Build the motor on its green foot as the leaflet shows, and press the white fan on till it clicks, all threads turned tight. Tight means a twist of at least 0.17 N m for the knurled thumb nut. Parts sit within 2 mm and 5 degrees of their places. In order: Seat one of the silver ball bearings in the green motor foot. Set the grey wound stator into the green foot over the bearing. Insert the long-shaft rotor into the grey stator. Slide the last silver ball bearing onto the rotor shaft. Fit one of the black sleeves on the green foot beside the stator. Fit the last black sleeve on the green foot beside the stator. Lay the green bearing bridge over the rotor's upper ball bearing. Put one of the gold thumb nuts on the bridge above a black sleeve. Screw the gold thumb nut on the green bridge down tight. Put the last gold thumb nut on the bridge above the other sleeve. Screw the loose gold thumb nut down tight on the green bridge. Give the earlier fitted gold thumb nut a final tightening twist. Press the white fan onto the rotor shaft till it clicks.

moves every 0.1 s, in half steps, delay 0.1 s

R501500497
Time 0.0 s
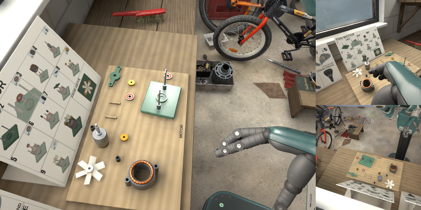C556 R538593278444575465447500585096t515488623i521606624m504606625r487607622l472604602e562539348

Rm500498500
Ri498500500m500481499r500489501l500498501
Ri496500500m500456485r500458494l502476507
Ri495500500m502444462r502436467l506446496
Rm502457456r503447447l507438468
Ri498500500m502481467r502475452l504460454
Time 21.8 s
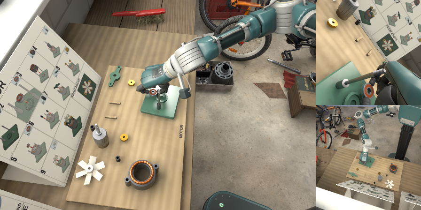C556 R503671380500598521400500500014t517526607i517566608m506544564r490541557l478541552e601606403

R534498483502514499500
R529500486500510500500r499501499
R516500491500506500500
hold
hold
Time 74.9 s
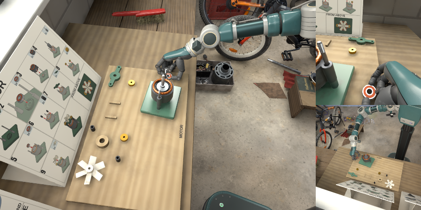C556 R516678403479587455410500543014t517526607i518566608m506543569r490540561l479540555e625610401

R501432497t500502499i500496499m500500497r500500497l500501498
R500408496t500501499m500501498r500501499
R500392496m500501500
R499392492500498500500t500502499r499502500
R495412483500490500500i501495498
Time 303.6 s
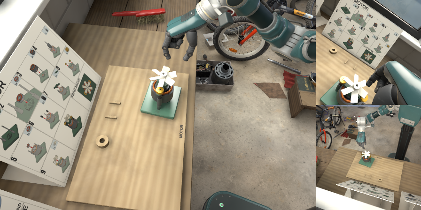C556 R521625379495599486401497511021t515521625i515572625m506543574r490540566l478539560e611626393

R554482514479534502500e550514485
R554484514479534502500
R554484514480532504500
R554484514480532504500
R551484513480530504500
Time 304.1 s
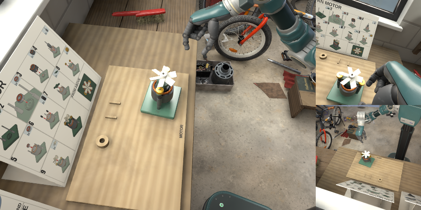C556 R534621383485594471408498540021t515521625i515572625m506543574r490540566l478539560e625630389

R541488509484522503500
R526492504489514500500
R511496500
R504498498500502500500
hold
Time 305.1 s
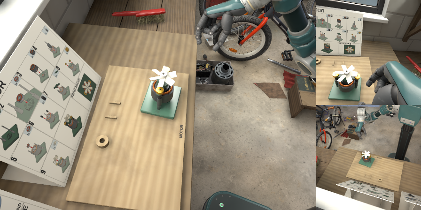C556 R542618385478591464416501554021t515521625i515572625m506543574r490540566l478539560e631634385

hold
hold
hold
hold
hold
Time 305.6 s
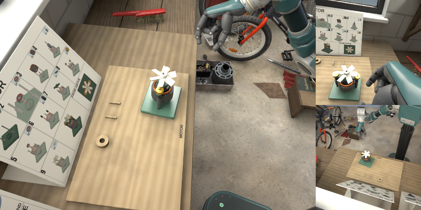C556 R542618385478591464416501554021t515521625i515572625m506543574r490540566l478539560e631634385

done
